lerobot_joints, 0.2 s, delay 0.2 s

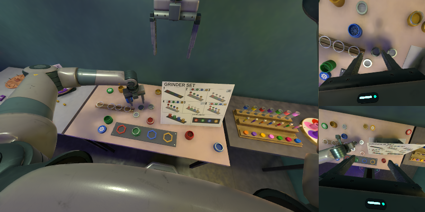R joints 114 10 -90 87 -66 96 -102, 564 40 1279, 0 0 -100, 0 -100 0, 128. L joints 74 46 -97 110 -114 77 -84, 564 257 877, 10 5 -99, 46 -89 0, 74. Torso joints 803. Base. Head 10 55. Camera 127 15 1517, 56 10 -82, 17 -98 0
{"right_j1.pos": 114.3, "right_j2.pos": 10.0, "right_j3.pos": -89.6, "right_j4.pos": 86.7, "right_j5.pos": -66.5, "right_j6.pos": 95.8, "right_j7.pos": -102.0, "right_grip.pos": 100, "left_j1.pos": 73.8, "left_j2.pos": 46.4, "left_j3.pos": -97.1, "left_j4.pos": 110.1, "left_j5.pos": -114.4, "left_j6.pos": 77.1, "left_j7.pos": -84.2, "left_grip.pos": 58, "t1.pos": 802.6, "forward.pos": 0.0, "left.pos": 0.0, "turn_left.pos": 0.0, "pan.pos": 10.0, "tilt.pos": 55.0}

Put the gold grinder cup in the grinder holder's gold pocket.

{"right_j1.pos": 114.3, "right_j2.pos": 10.0, "right_j3.pos": -89.6, "right_j4.pos": 86.7, "right_j5.pos": -66.5, "right_j6.pos": 95.8, "right_j7.pos": -102.0, "right_grip.pos": 100, "left_j1.pos": 74.4, "left_j2.pos": 34.9, "left_j3.pos": -95.0, "left_j4.pos": 91.3, "left_j5.pos": -117.1, "left_j6.pos": 79.6, "left_j7.pos": -75.3, "left_grip.pos": 58, "t1.pos": 802.6, "forward.pos": 0.0, "left.pos": -0.1, "turn_left.pos": 0.0, "pan.pos": 10.0, "tilt.pos": 55.0}
